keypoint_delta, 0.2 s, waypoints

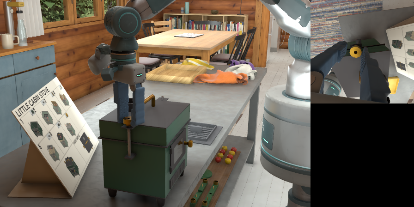R -81 332 969, 0 100 -1, -70 0 71, 41. Base. Camera 590, 0 29 96, 100 0 0

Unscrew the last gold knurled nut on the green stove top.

R501500498473501529529501472 B500500500
